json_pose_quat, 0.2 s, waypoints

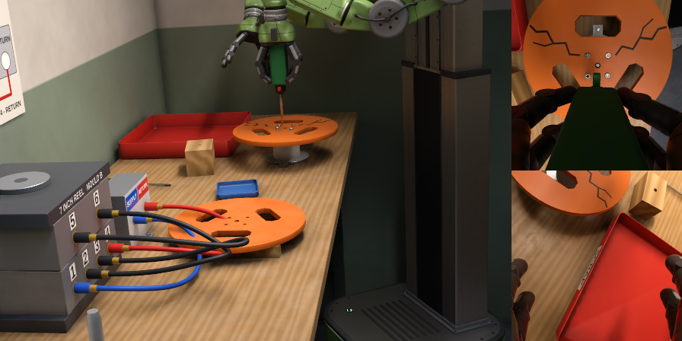R 341 -319 213, 32 47 -82, 94 -3 34, 126, tips 18 -74 147, 18 74 147, -18 74 147, -18 -74 147. L 363 -25 228, -1 -1 -100, -85 52 0, 35, tips 19 25 146, 18 -26 146, -18 -25 146, -18 24 146. Base. Camera 1109 1875 617, -31 -90 -30, -93 35 -7
{"right": {"position": [0.341, -0.319, 0.213], "rotation": [0.048, -0.656, -0.694, -0.293], "gripper": 0.126, "thumb": [0.018, -0.074, 0.147], "index": [0.018, 0.074, 0.147], "middle": [-0.018, 0.074, 0.147], "ring": [-0.018, -0.074, 0.147]}, "left": {"position": [0.363, -0.025, 0.228], "rotation": [0.006, 0.488, -0.873, 0.004], "gripper": 0.035, "thumb": [0.019, 0.025, 0.146], "index": [0.018, -0.026, 0.146], "middle": [-0.018, -0.025, 0.146], "ring": [-0.018, 0.024, 0.146]}, "base": [0.000, 0.000, 0.000]}

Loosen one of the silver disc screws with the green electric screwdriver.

{"right": {"position": [0.340, -0.319, 0.213], "rotation": [0.047, -0.656, -0.694, -0.293]}, "left": {"position": [0.345, -0.015, 0.226], "rotation": [0.003, 0.484, -0.875, 0.000], "gripper": 0.020, "thumb": [0.018, -0.011, 0.128], "index": [0.018, 0.023, 0.117], "middle": [-0.018, 0.023, 0.117], "ring": [-0.018, -0.023, 0.118]}}
